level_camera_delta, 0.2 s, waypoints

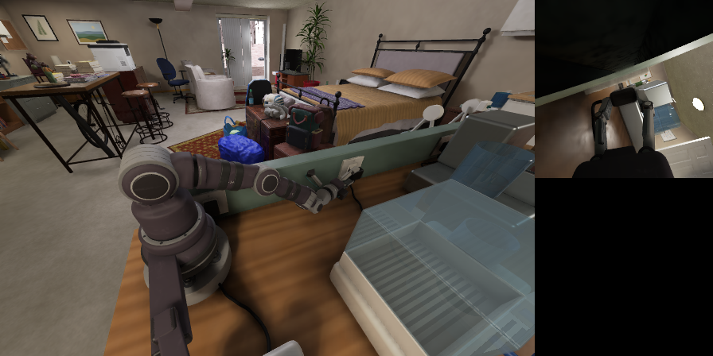R 272 338 462, 78 -4 62, 2 -100 -9, 39. Camera 401, 0 60 80, 100 0 0

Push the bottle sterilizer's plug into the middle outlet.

R500497504500500499462
